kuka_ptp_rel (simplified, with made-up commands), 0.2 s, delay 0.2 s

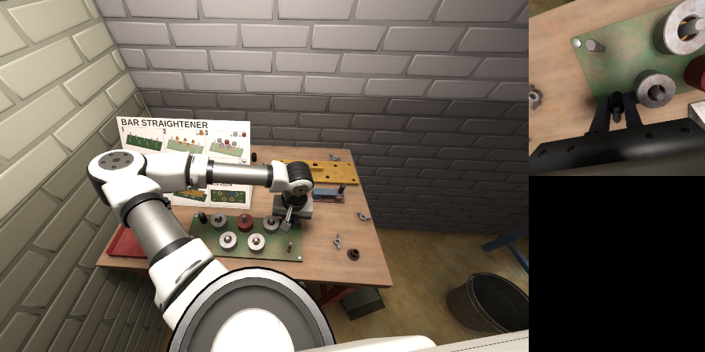R joints -44 94 102 137 96 79 100, 537 -130 41, 0 0 -100, 24 97 0, 22. Torso joints 640. Base. Camera 247 -10 628, 64 -9 -76, -13 -99 0

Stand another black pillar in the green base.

GRIP(33.2)
